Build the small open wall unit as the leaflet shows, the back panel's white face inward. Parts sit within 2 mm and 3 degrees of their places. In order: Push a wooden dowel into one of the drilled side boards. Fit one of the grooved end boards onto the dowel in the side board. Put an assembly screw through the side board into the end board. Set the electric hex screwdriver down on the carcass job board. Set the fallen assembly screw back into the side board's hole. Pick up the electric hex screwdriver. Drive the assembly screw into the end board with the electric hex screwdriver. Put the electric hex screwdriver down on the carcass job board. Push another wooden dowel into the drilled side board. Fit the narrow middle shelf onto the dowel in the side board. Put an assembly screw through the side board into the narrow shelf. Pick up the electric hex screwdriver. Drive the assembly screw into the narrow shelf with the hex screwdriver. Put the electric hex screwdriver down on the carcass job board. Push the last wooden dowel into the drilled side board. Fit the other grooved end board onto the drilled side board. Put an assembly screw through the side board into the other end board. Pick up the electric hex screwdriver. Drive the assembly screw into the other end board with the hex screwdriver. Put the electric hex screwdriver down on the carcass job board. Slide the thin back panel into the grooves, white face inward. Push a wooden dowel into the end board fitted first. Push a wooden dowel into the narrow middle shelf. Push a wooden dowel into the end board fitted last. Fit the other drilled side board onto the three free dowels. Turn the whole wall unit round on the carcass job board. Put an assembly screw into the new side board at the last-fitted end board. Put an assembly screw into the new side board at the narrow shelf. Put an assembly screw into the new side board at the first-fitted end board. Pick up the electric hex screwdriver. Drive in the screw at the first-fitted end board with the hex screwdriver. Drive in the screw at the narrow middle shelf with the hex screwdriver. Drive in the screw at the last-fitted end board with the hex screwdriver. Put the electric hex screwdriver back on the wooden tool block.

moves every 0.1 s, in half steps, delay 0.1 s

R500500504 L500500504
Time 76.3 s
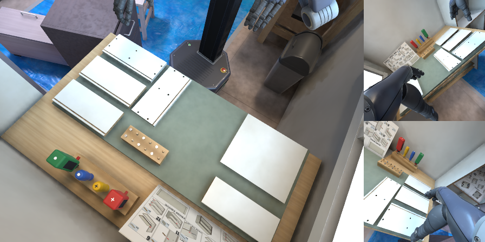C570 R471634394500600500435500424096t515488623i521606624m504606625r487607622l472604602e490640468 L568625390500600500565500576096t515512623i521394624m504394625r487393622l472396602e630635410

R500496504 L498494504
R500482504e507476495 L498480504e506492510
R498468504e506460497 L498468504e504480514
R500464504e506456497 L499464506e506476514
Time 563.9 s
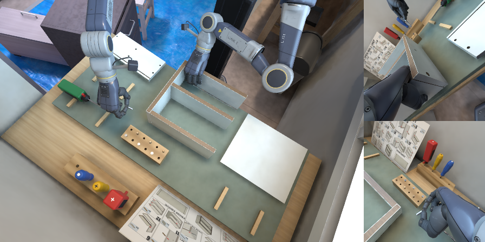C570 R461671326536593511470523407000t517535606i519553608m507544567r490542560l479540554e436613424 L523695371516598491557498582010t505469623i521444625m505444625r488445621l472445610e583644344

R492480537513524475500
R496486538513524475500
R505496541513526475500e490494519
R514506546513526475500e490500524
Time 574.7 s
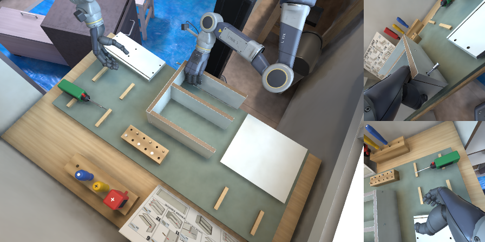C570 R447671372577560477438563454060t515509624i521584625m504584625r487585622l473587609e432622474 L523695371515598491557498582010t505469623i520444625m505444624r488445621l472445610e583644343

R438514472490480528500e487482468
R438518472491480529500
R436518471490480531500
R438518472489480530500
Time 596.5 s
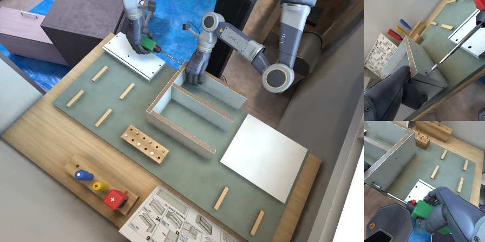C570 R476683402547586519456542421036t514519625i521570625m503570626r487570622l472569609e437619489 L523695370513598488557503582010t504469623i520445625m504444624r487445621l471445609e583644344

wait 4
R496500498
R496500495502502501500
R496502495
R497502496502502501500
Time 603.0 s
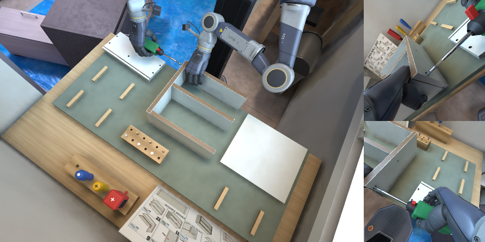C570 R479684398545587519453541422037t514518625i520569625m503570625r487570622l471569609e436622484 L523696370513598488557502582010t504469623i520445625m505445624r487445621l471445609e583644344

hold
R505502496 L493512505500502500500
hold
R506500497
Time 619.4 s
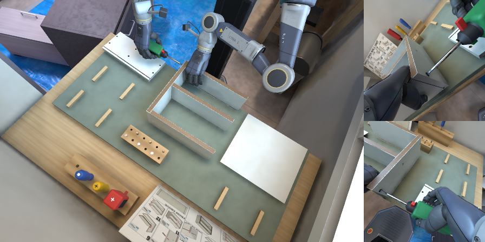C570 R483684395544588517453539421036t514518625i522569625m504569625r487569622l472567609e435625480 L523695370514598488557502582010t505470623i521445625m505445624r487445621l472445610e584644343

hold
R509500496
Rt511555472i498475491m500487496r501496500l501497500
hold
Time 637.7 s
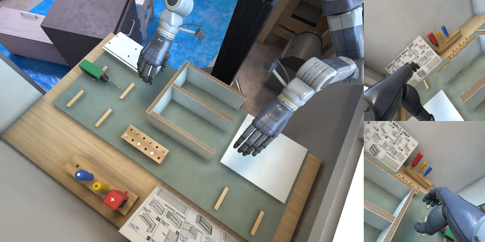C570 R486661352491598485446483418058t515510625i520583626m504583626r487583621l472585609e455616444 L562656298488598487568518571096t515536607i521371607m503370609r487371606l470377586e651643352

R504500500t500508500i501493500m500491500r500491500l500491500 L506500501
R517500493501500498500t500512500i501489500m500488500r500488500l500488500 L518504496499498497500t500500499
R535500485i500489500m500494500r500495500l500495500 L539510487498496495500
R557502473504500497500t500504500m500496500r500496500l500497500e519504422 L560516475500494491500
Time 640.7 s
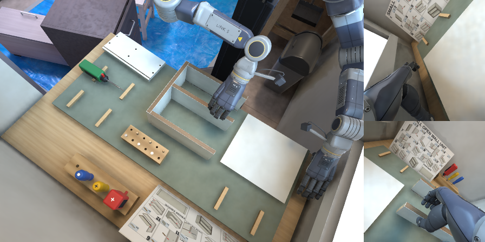C570 R547669322500600500446500416034t515523624i521571625m504571625r487572621l472574609e495619390 L629696271522596485553501585096t515536606i521370607m504369609r487369605l469374582e663646372

hold
R498516504 L499510502l500501501
R496532503 L499524502
R496540503 L498534504
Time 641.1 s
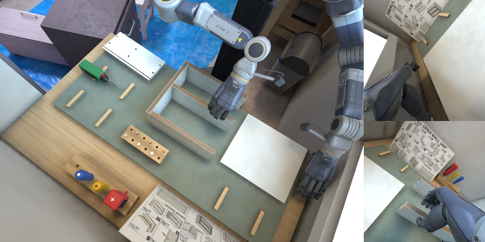C570 R546672322500600501446500416034t515522624i521571625m504571625r487572621l472574609e495620391 L630699271522596485553501585096t515536606i521370607m504369609r487369605l469375583e663646372

R499542502 L495536504
R498536504e512508499 L495526504
R498526504 L497516505
R498512504 L498508504
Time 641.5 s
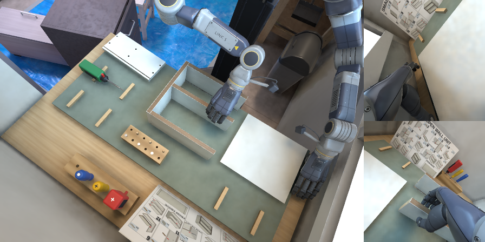C570 R546680322500600500446500416034t515522624i521571625m504571625r487572621l472574609e496623392 L629705271522596485553501585096t515536606i521370607m504369609r487369605l469375583e660648372

hold
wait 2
Rt500505500i500496500m500495500r500495500l500495500
hold
Rt500505500i500496500m500494500r500495500l500495500
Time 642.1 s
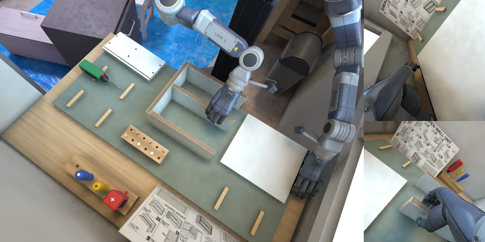C570 R546680322500600500446500416029t515525624i521569625m504568626r487569622l472571609e496623392 L629705271522596485552501585096t515536606i521370607m504369609r487369605l469375583e660648372

Rt500505500i500496500m500494500r500495500l500495500
Ri500496500m500495500r500495500l500495500
Rt499504500i500496500m500494500r500495500l500495500
Rt499504500i500496500m500499499r500495500l500495500
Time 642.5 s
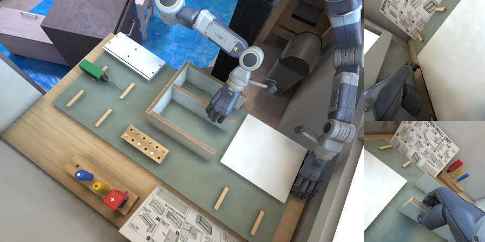C570 R546680322500600500446500416018t516530624i521564625m504562626r487563622l472565609e496623392 L629705271522596485553501585096t515536606i521370607m504369609r487369605l469375583e660648372

Rt500504500i500496500r500495500l500495500
Rt500500499i500496500r501500500l500494500 L500498504
Rt500502499i499500500r501498499l500497500
Rt501515496i500494498m501496499r501497499
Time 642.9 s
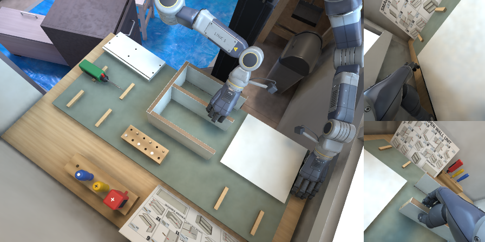C570 R546680322500600500446500416015t515532624i521560626m504562625r487561622l472559610e496623392 L629705271522596485552501585096t515536606i521370607m504369609r487369605l469375583e660648372

Rt503528489i499488495m501493497r500496499l501498499
Rt504535484i499483493m501491496r500495498
Rt504533484m500491496r500494498l501496499
Rl501497499
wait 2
R498498504 L495498504
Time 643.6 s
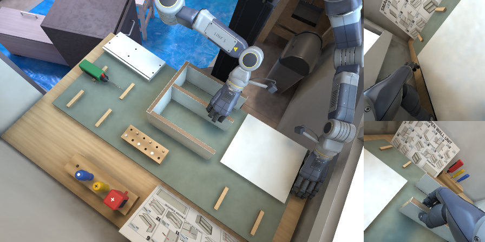C570 R546680322500600501446500416010t515535624i520560625m504560625r487560622l472560609e496623392 L629705271522596485553501585096t515536606i521370607m504369609r487369605l469375583e660648372

R498496504 L492498507500498500500
R497494505 L488498510
R496492507 L486498513500498500500
R496492507497500501500 L484500517500498500500
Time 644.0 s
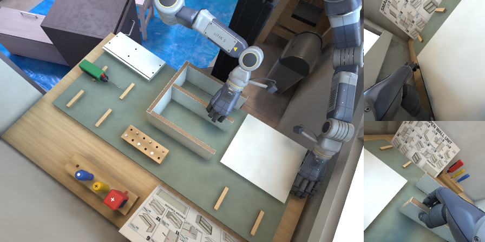C570 R546680322500600501446501416010t515535624i520560625m504560625r487560622l472560609e495623392 L628705272522597486552501586096t515536606i521370607m504369609r487369605l469375583e659650373

R499492506 L484498517500496500500e499504502
R500494504500500500500 L485498515
L485498515500498500500
L488500514500498500500
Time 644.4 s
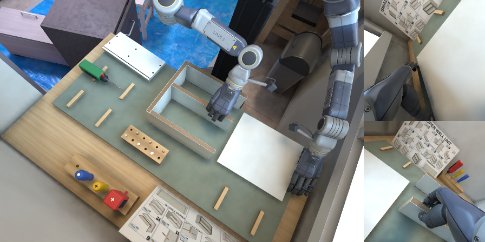C570 R546680323500600500447500415010t515535624i520560625m504560625r487560622l472560609e495624392 L624705274522597486550501587096t515536606i521370607m504369609r487369605l469375583e659651375

L492500511
Li501500500
hold
hold
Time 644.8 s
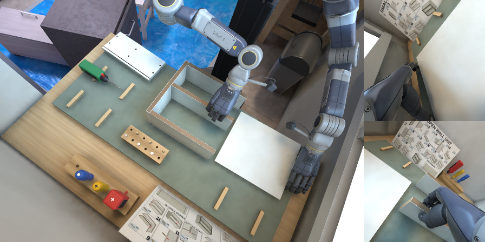C570 R546680323500600500447500415010t515535624i520560625m504560625r487560622l472560609e495624392 L623705276522597487549501587096t515536606i521370607m504369609r487369605l469375583e658652376

hold
hold
R498494504 L495498504
R497492505 L492498503
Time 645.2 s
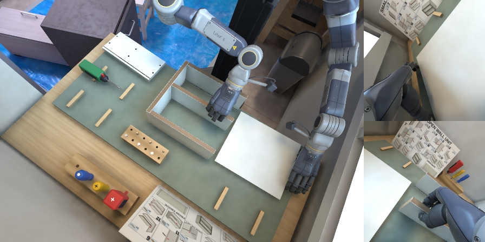C570 R546680323500600500447500415010t515535624i520560625m504560625r487560622l472560609e494624392 L623705276522597487549501587096t515536606i521370607m504369609r487369605l469375583e658652376

L490500506
R498492504 L491500509
L491498509i501500501
L491496509
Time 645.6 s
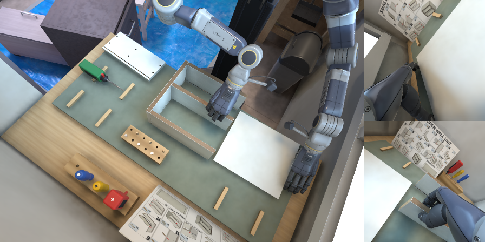C570 R546679323500600500447500415010t515535624i520560625m504560625r487560622l472560609e494623392 L621705276522597487549501587096t515536606i521370607m504369609r487369605l469375583e657653376

R500496504t503531485r501494498 Li501500501
hold
hold
hold
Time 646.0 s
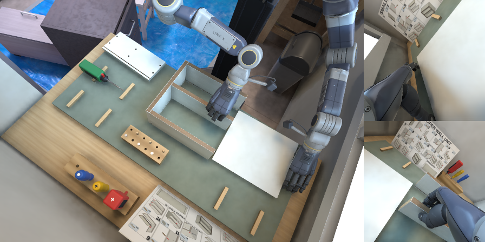C570 R546679323500600500447500415010t515535624i520560625m504560625r487560622l472560609e494624393 L620705277522597487549501587096t515536606i521370608m504369609r487369605l469375583e657653376

hold
Li501500499
L498498504
L495498504
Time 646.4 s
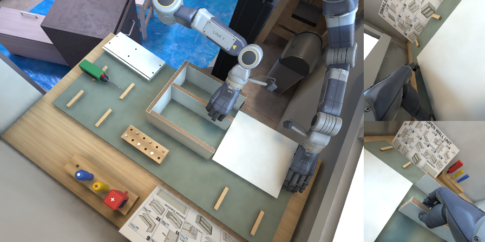C570 R546679323500600500447500415010t515535624i520560625m504560625r487560622l472560609e494624393 L621705277522597487549501587096t515536606i521370607m504369609r487369605l469375583e657653376

L494498503
L493498505
L495498506
L495498506
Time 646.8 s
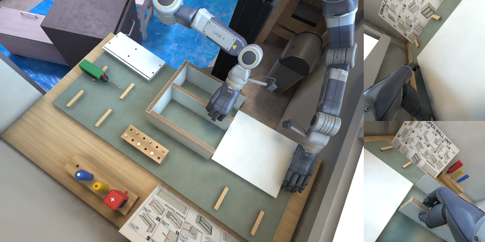C570 R546679323500600500447500415010t515535624i520560625m504560625r487560622l472560609e494624393 L619705277522597487549501587096t515536606i522370607m504369609r487369605l469375583e656653376

L495496506
Li499500500
L497496505
Lt501501500
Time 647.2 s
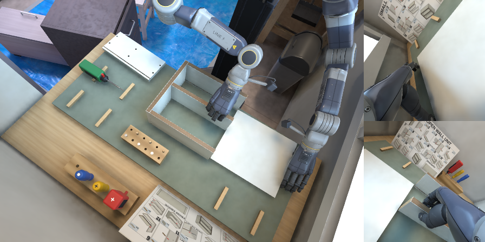C570 R546679323500600500447500415010t515535624i520560625m504560625r487560622l472560609e494624393 L619705277522597487549501587096t514536606i521370607m504369609r487369605l469375583e656653376

hold
R500496504 Lt502501500
R501498503
Lt501500500
